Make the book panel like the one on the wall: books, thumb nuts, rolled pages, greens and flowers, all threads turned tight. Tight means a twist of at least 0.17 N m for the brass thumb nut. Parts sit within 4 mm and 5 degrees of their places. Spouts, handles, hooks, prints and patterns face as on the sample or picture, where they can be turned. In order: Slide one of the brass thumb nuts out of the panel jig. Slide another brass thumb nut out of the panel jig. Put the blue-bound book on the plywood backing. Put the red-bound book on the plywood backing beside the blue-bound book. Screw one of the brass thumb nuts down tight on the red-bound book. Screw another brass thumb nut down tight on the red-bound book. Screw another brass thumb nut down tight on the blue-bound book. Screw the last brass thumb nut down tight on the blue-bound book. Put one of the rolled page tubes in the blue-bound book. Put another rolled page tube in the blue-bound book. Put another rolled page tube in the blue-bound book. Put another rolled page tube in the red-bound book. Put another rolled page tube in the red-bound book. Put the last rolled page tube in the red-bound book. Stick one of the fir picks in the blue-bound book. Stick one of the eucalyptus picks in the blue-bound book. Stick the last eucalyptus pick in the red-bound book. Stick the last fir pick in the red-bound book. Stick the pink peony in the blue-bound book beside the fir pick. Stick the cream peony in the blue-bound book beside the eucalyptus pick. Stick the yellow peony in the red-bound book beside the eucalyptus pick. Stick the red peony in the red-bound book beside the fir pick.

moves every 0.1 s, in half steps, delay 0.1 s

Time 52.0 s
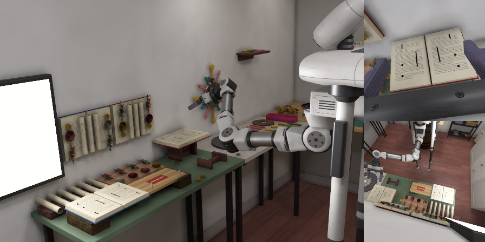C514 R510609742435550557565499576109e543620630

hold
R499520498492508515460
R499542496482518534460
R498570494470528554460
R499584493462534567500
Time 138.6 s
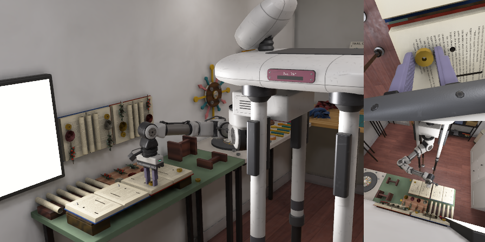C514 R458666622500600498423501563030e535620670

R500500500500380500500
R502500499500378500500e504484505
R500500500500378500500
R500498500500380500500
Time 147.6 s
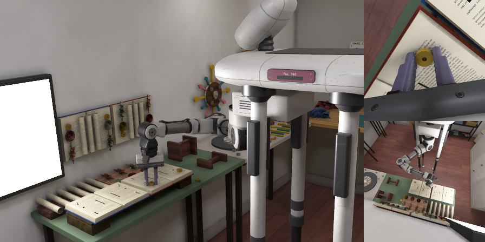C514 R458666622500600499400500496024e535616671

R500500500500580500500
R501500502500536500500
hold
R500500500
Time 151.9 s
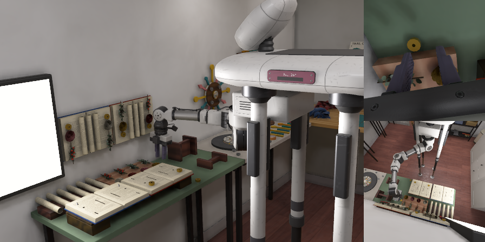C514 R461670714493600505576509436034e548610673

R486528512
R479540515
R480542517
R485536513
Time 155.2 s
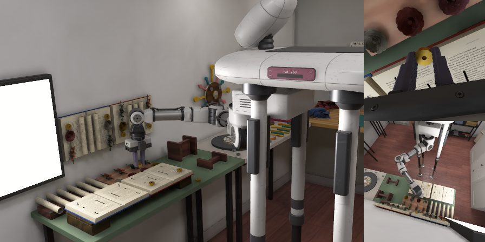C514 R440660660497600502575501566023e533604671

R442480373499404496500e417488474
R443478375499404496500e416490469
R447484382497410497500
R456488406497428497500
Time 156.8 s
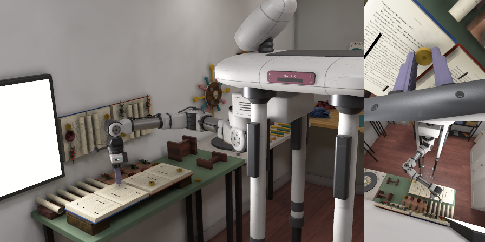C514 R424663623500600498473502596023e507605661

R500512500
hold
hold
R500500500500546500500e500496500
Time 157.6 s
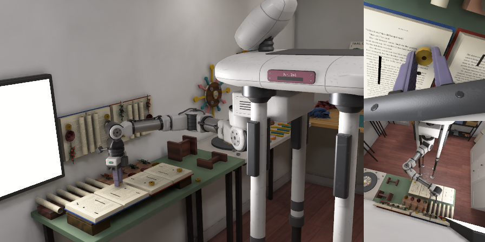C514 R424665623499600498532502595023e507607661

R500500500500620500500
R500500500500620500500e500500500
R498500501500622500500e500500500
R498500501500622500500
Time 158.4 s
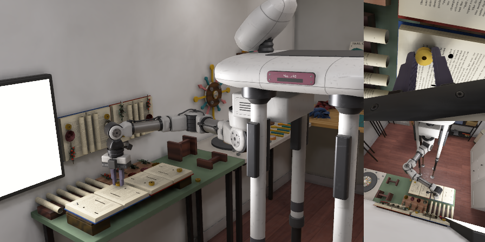C514 R423665623499600500592501460022e507608661

R501500502499622498500e499504498
R501500502499622498500
R501500502500622500500e500500500
R501500502500620500500
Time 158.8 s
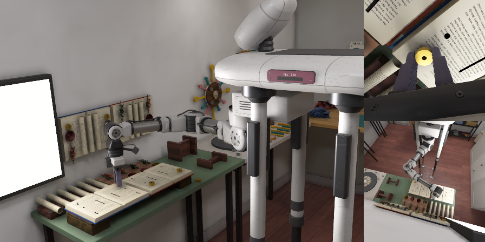C514 R423665623500600500532500405022e506609661

R501500502500620500500
R501500502499620498500e499508498
R501500502499622498500
R501500502500622500500e500502500
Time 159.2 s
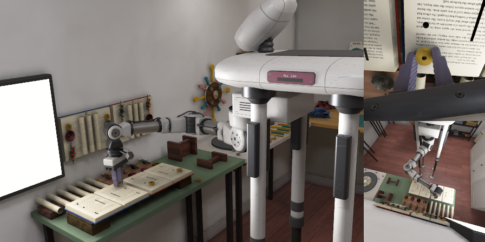C514 R423665623501600499443500418022e506610660

R501500502500622500500
R501500502500620500500e504506502
R501500502500620500500
R500500500500620500500e504504502
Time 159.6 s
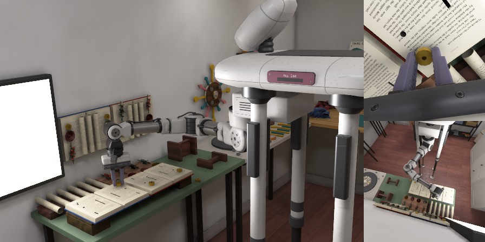C514 R423665623501600498403501477022e506611660

R500500500500622500500
R500500500500622500500e504504502
R501500502500614500510
R500500500500574500508
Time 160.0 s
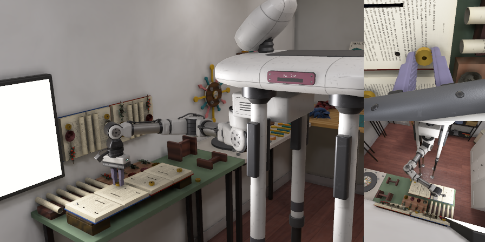C514 R424665623500600498423502564022e507613660

R500500500500532500500
hold
hold
R500500500
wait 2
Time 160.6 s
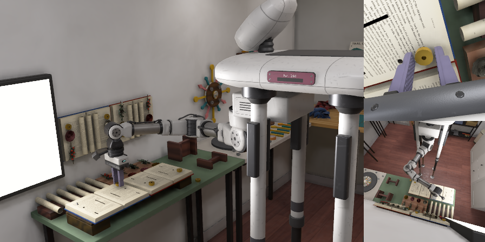C514 R424665623500600498433502574030e507614660

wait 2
R500502500500454500500e501494502
R500502500498406501500
R500500500498380501500e501492502
R500500500501380502500
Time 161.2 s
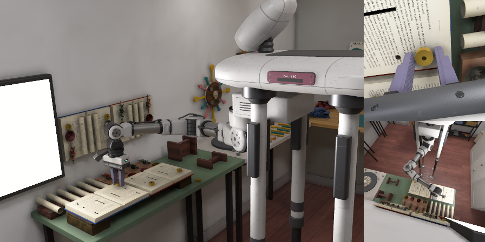C514 R424665623500600498414501551030e507613660

R500500500501380502500e497488500
R502502499501378502500
R500502500501378502500e501492502
R500502500501380502500
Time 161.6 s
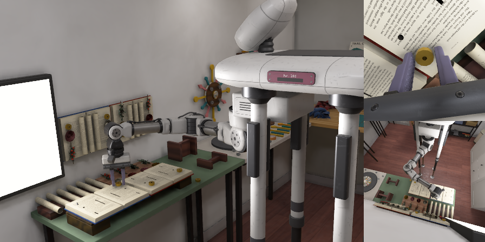C514 R424665623500600498404500471030e507612661

R500500500500380500500e497488500
R500500500500380500500
R500500500500378500500e501488502
R500500500500378500500
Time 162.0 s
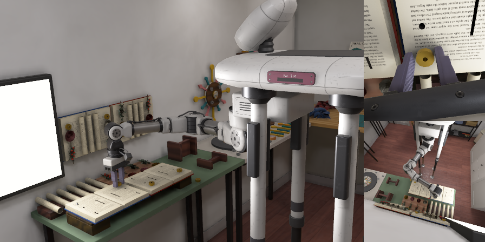C514 R424666623500600498457499410030e507610661

R500500500500380500500
R499500498500380500500e500496500
R500500500501380502500
R500500500501378502500e501488502
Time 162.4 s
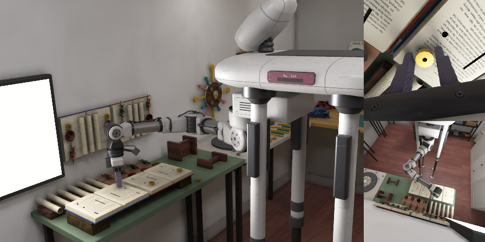C514 R424666623500600498538498407030e507609661

R500500500500378500500
R500500500500378500500
R500500500500380500500e500498500
R500500500500380500500
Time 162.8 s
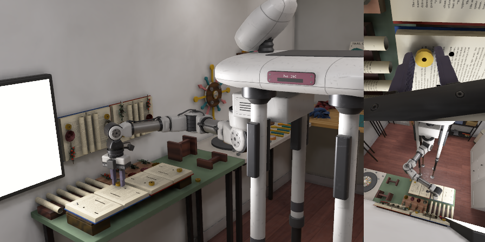C514 R424666623500600499594499466030e507608661

R500500500500380500500e500494500
R500500500498378501500
R500500500500378503500e501492502
R500500500501380502500
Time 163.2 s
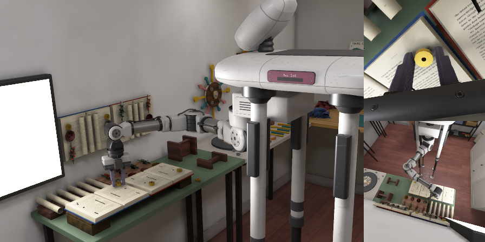C514 R424666623501600498589500546030e507608661

R500500500501380502500
R500500500500380500500e500498500
R500500500500378500500
R500500500500386500490e496492498
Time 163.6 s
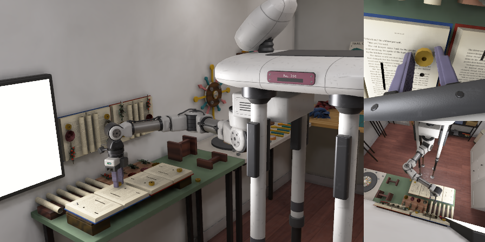C514 R424666623500600498525501597030e507607661

R500500500500424500500
hold
hold
hold
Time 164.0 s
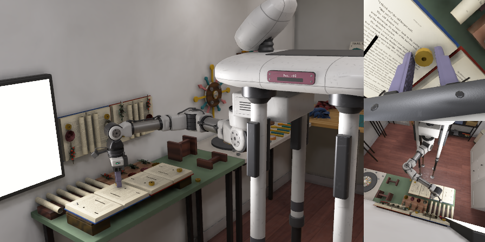C514 R424666623500600499472501596030e507606661

hold
hold
R500500500500500500495
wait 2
R500500500500546500500
R500500500500592500500e500502500
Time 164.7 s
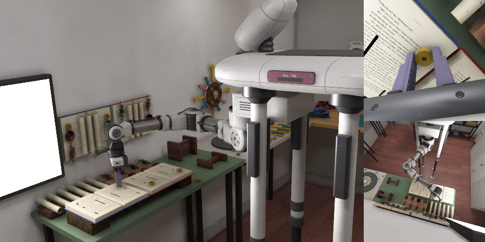C514 R424666623500600499473501596024e507606661

R500500500500618500500
R500500500500620500500e500500500
R500500500499622498500
R500500500499622498500e500500500
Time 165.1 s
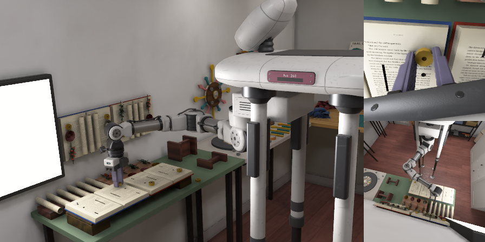C514 R424666623500600499550501587024e507607661

R498500501500622500500
R500500503500620500500e500502500
R501500502500620500500
R501500502500622500500e500502500
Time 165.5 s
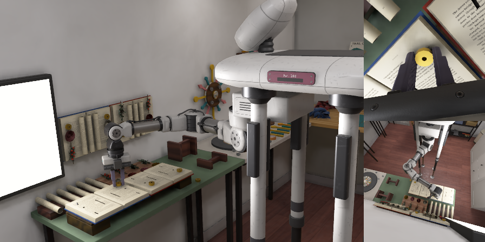C514 R424666623500600498598500521024e507608661

R501500502499622498500
R501500502499622498500e500500500
R501500502500620497500
R501500502500620497500e500500500
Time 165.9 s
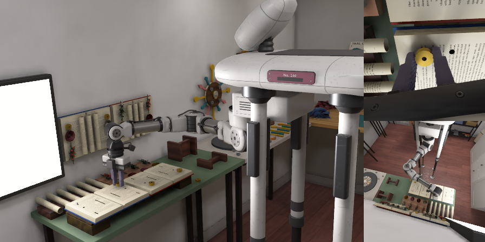C514 R423666623500600498581499442024e507609661

R501500502500620497500
R501500502499622498500e500504500
R501500502499622498500
R501500502500622500500e500502500
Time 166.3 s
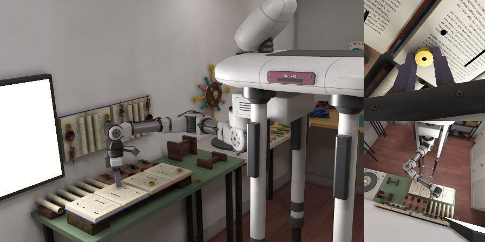C514 R423666623500600498501498400024e507610661

R501500502499620498500
R501500502499620498500e500502500
R501500502499622498500
R501500502500622500500e500504500
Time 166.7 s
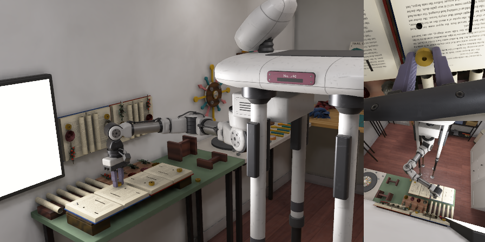C514 R423666623500600498435499424024e507611661

R501500502500622500500
R501500502500620500500e500504500
R501500502499620498500
R501500502499620498500e499506498
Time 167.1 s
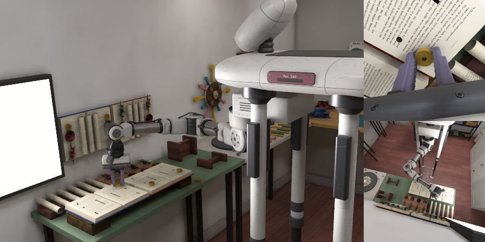C514 R423666623500600498400500498024e507612661

R501500502500622497500
R501500502502614499510e499506498
R500500500502576499506
hold
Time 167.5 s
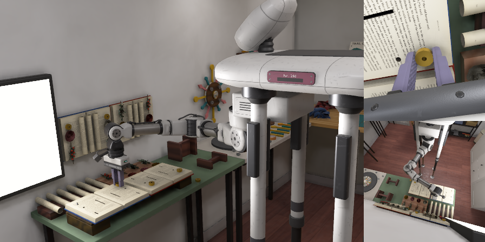C514 R424666623500600498428501570024e507614660

hold
hold
hold
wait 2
R500500500500454500500
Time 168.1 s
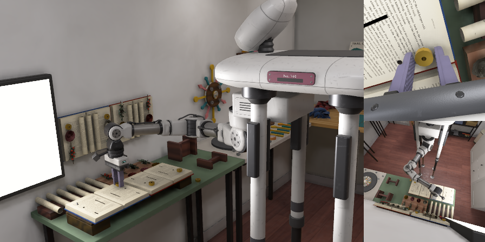C514 R424666623500600499432501574030e507614660

R500500500500408500500e501492502
R500500500500382500500
R500500500500380500500e501490502
R500500500500378500500
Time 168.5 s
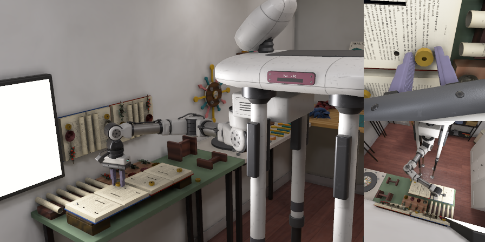C514 R424666623500600499406501533030e507613660

R500500500500378500500e501490502
R500500500500380500500
R500500500500380500500e501490502
R500500500498380501500
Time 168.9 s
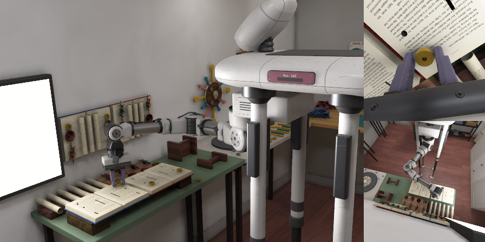C514 R424666623500600499412500452030e507611661

R500500500500378500500e501492502
R500500500500378500500
R500500500500378500500e501488502
R500500500500380500500
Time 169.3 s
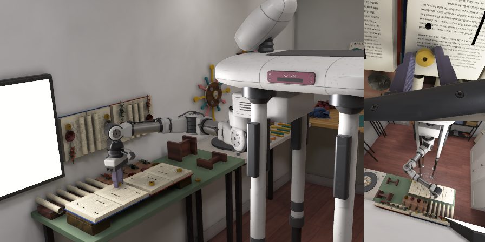C514 R424666623500600499477499403030e507610661

R500500500500380500500
R500500497500380500500e500496500
R500500500500378500500
R500500500501378502500e501490502
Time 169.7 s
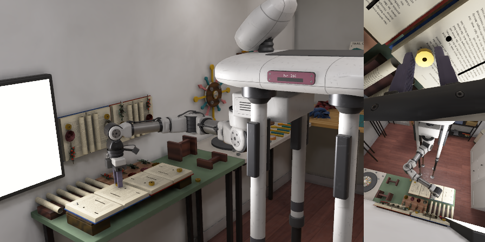C514 R424666623500600498556498417030e507609661

R500500500500380500500
R500500500500380500500e500496500
R500500500498380501500
R500500500498378501500e501490502
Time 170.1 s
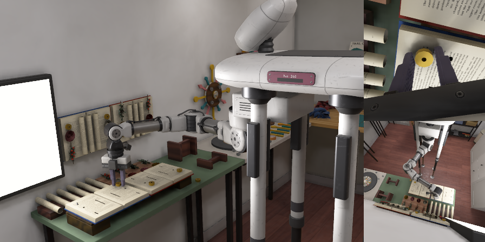C514 R424666623501600499599499485030e507608661

R500500500500378500500
R500500500501378502500
R500500500501380502500e500498500
R500500500500380500500
